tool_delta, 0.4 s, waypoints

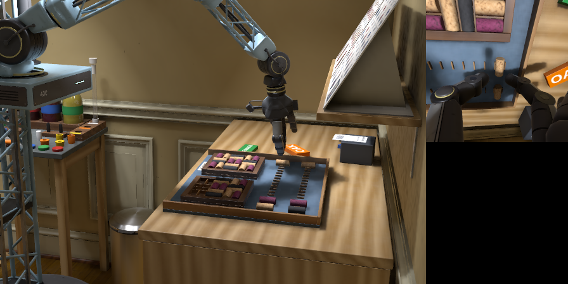R 232 533 1836, 14 99 6, 23 -9 97, 28, tips 0 -27 176, 30 124 157, 0 25 178, -30 125 157. Camera 616, 0 27 96, 100 -1 0

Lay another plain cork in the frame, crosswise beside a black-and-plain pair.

R498510521500498500500t500500500i500500500m500500499r500500500
